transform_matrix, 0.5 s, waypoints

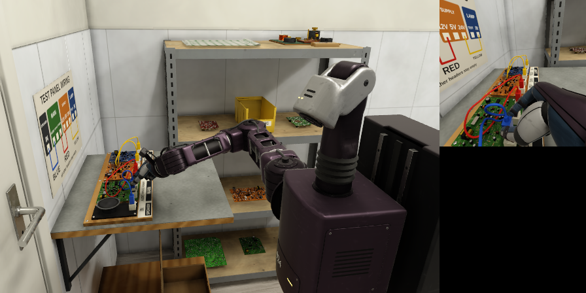R 439 -498 938, 73 -9 -68, -10 -99 3, 6, tips 11 24 105, 14 49 106, 5 37 56, -8 35 50, -18 34 45. Base. Camera 335 477 1434, -16 -91 -37, -99 16 2
matrix: 0.680 -0.097 0.727 0.439 -0.044 -0.995 -0.092 -0.498 0.732 0.031 -0.681 0.938; gripper: 0.006; thumb: 0.011 0.024 0.105; index: 0.014 0.049 0.106; middle: 0.005 0.037 0.056; ring: -0.008 0.035 0.050; little: -0.018 0.034 0.045
base: 0.000 0.000 0.000

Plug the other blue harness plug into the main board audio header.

matrix: 0.685 -0.094 0.723 0.439 -0.023 -0.994 -0.108 -0.498 0.728 0.057 -0.683 0.936; gripper: 0.000; thumb: 0.014 0.032 0.103; index: 0.015 0.039 0.103; middle: 0.005 0.037 0.055; ring: -0.009 0.035 0.050; little: -0.017 0.034 0.046
